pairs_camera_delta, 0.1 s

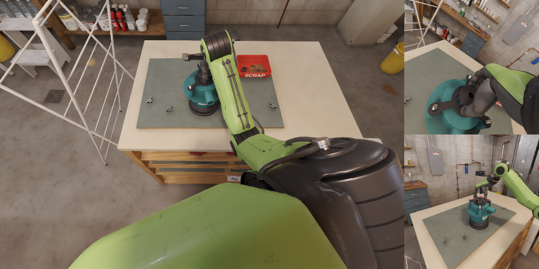R 9 -242 671, -5 43 90, -3 -91 42, 51, tips 17 11 124, 24 77 125, 6 77 125, -11 43 56. Base. Head -24 63. Camera 694, 0 -45 -89

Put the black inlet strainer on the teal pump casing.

position x=-1 y=-1 z=-2 rotation rx=+0.1 ry=-0.1 rz=-0.1 grip=+5 thumb thumb_x=+0 thumb_y=-3 thumb_z=+0 index index_x=+0 index_y=+3 index_z=+0 middle middle_x=+0 middle_y=+3 middle_z=+0 ring ring_x=+0 ring_y=+0 ring_z=+0 | base forward=+0 left=+0 turn_left=+0.0
